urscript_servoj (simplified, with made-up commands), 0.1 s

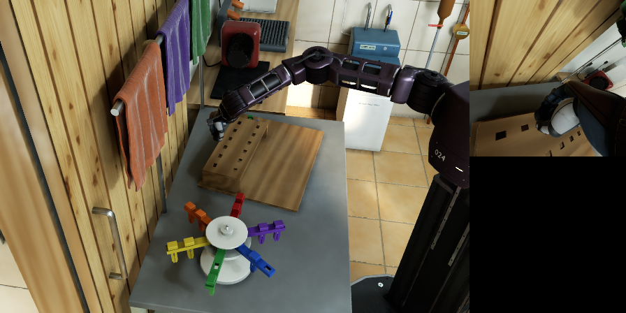R joints 94 60 -117 60 65 -74 102, 503 -554 162, 0 0 -100, -5 -100 0, 23, tips 13 21 104, 20 56 105, 6 56 105, -8 36 47, -18 35 43. Torso joints 753. Base. Camera 1049 520 1093, -38 -66 -65, -88 48 2
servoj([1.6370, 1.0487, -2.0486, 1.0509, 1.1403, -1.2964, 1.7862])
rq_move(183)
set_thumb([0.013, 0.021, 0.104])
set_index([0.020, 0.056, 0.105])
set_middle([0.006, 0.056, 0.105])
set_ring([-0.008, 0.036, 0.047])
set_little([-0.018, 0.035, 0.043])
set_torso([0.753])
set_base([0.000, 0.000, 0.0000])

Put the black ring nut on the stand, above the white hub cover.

servoj([1.6365, 1.0284, -2.0487, 1.0456, 1.1406, -1.3086, 1.7953])
rq_move(230)
set_thumb([0.014, 0.037, 0.100])
set_index([0.019, 0.049, 0.103])
set_middle([0.005, 0.047, 0.102])
set_base([0.016, 0.016, 0.0474])
